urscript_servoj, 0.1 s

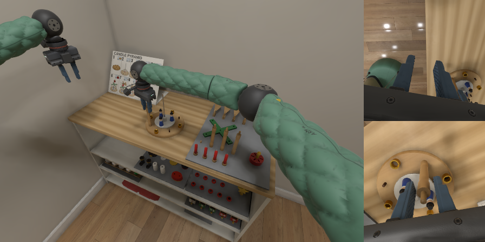R joints 83 -8 -88 65 82 -89 100, 795 338 135, 1 -1 -100, 47 88 0, 30. L joints 87 76 -74 97 90 -102 -97, 715 630 321, 0 0 -100, 88 -47 0, 31. Torso joints 677. Base. Head 11 40. Camera 147 26 645, 75 15 -65, 19 -98 0
servoj([1.4496, -0.1365, -1.5423, 1.1270, 1.4278, -1.5575, 1.7505]) # right
rq_move(185) # right
servoj([1.5178, 1.3289, -1.2952, 1.6902, 1.5779, -1.7878, -1.6983]) # left
rq_move(182) # left
set_torso([0.677])
set_base([0.000, 0.000, 0.0000])
set_head([0.1959, 0.6954])

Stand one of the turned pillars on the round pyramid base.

servoj([1.4489, -0.1335, -1.5417, 1.1314, 1.4270, -1.5561, 1.7526]) # right
rq_move(167) # right
servoj([1.5184, 1.3290, -1.2948, 1.6913, 1.5780, -1.7885, -1.6974]) # left
set_base([0.000, 0.000, 0.0004])
